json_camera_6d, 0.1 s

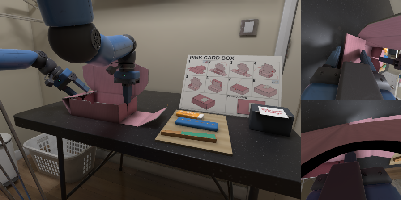R -97 1 707, -1 96 26, 93 11 -35, 0. L -334 -34 812, 64 62 46, 77 -47 -44, 64. Base. Camera 259, 1 -97 -26
{"right": {"position": [-0.097, 0.001, 0.707], "rotation": [0.365, -0.240, 0.900, 0.931, 0.107, -0.349], "gripper": 0.000}, "left": {"position": [-0.334, -0.034, 0.812], "rotation": [0.057, -0.628, 0.776, 0.769, -0.468, -0.436], "gripper": 0.064}, "base": [0.000, 0.000, 0.000]}

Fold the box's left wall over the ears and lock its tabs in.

{"right": {"position": [-0.096, 0.012, 0.707], "rotation": [0.365, -0.230, 0.902, 0.931, 0.106, -0.350], "gripper": 0.000}, "left": {"position": [-0.313, -0.033, 0.805], "rotation": [0.122, -0.658, 0.743, 0.843, -0.327, -0.427], "gripper": 0.060}, "base": [0.000, 0.000, 0.000]}
